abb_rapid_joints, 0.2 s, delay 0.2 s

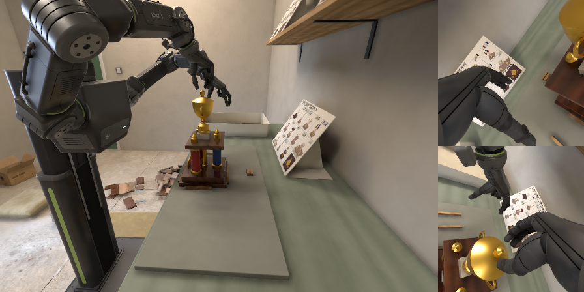R joints 134 28 -100 100 112 -62 29, 461 16 374, 1 0 -100, 71 71 1, 28, tips 12 19 105, 20 59 105, 5 60 106, -8 33 55, -18 33 50. L joints 138 52 -120 114 96 -59 41, 504 172 286, 0 0 -100, -94 34 0, 81, tips 13 11 103, 20 -89 104, 5 -89 105, -8 -34 55, -18 -33 50. Torso joints 672. Base. Camera 567 -709 440, -6 93 -37, 100 6 0
T_ROB_R: MoveAbsJ [133.8,27.8,-99.7,99.7,112.3,-61.6,29.1], vmax, fine, tool0;
T_ROB_R: g_MoveTo 28.5;
T_ROB_R: Set_thumb [12.2,18.7,104.8];
T_ROB_R: Set_index [20.0,59.3,105.3];
T_ROB_R: Set_middle [5.4,60.1,105.6];
T_ROB_R: Set_ring [-7.9,33.5,54.7];
T_ROB_R: Set_little [-17.8,32.7,49.8];
T_ROB_L: MoveAbsJ [137.8,51.9,-119.9,113.6,96.3,-58.6,40.6], vmax, fine, tool0;
T_ROB_L: g_MoveTo 80.6;
T_ROB_L: Set_thumb [12.9,10.7,103.2];
T_ROB_L: Set_index [20.0,-89.0,104.2];
T_ROB_L: Set_middle [4.7,-89.1,105.4];
T_ROB_L: Set_ring [-8.5,-33.8,55.5];
T_ROB_L: Set_little [-18.2,-33.2,49.7];
Set_torso [672.4];
Set_base [0.0,0.0,0.0];

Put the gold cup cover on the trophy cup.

T_ROB_R: MoveAbsJ [134.5,38.2,-98.8,102.5,114.7,-66.0,22.0], vmax, fine, tool0;
T_ROB_R: g_MoveTo 28.7;
T_ROB_R: Set_thumb [12.4,18.8,104.8];
T_ROB_R: Set_index [20.0,58.6,105.3];
T_ROB_R: Set_middle [5.4,59.3,105.5];
T_ROB_R: Set_ring [-7.9,33.5,54.9];
T_ROB_R: Set_little [-17.4,32.8,49.4];
T_ROB_L: MoveAbsJ [137.8,51.8,-119.9,113.5,96.3,-58.6,40.6], vmax, fine, tool0;
T_ROB_L: Set_thumb [12.8,10.5,103.3];
T_ROB_L: Set_middle [4.7,-89.3,105.3];
T_ROB_L: Set_ring [-8.5,-33.8,55.2];
T_ROB_L: Set_little [-17.9,-33.3,49.3];
Set_base [0.0,-0.1,0.0];
